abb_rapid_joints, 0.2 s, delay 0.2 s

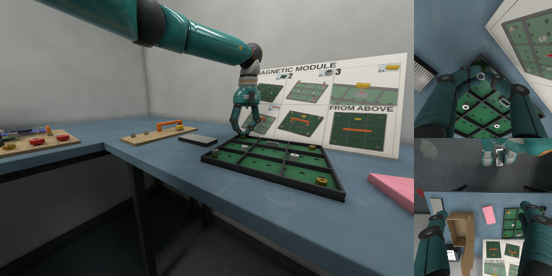R joints 144 77 -63 129 137 -101 2, 290 -150 1085, 0 0 -100, 0 100 0, 126, tips 0 -75 146, 12 74 147, -12 74 147. L joints 116 52 -87 65 -80 82 -12, 643 196 833, 0 0 -100, 65 -76 0, 4, tips 0 11 145, 12 -11 146, -12 -11 145. Torso joints 372. Base. Head 33 16. Camera 172 50 942, 81 52 -27, 54 -84 0
T_ROB_R: MoveAbsJ [144.0,76.8,-62.7,128.9,136.6,-101.1,2.3], vmax, fine, tool0;
T_ROB_R: g_MoveTo 126.1;
T_ROB_R: Set_thumb [0.0,-74.9,145.6];
T_ROB_R: Set_index [11.5,73.6,146.7];
T_ROB_R: Set_middle [-11.5,73.6,146.7];
T_ROB_L: MoveAbsJ [115.6,52.1,-87.2,65.0,-79.7,82.4,-11.9], vmax, fine, tool0;
T_ROB_L: g_MoveTo 4.3;
T_ROB_L: Set_thumb [0.0,10.7,144.7];
T_ROB_L: Set_index [11.5,-10.8,145.8];
T_ROB_L: Set_middle [-11.5,-10.6,145.3];
Set_torso [371.8];
Set_base [0.0,0.0,0.0];
Set_head [32.6,15.6];

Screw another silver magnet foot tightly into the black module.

T_ROB_R: MoveAbsJ [143.9,76.8,-62.7,128.9,136.6,-101.1,2.3], vmax, fine, tool0;
T_ROB_L: MoveAbsJ [114.5,52.7,-85.6,66.4,-80.8,82.6,-65.8], vmax, fine, tool0;
T_ROB_L: g_MoveTo 0.0;
T_ROB_L: Set_thumb [0.0,3.3,141.7];
T_ROB_L: Set_index [11.5,-3.8,142.8];
T_ROB_L: Set_middle [-11.5,-2.7,142.5];
Set_base [0.1,0.1,0.0];
Set_head [32.4,15.6];
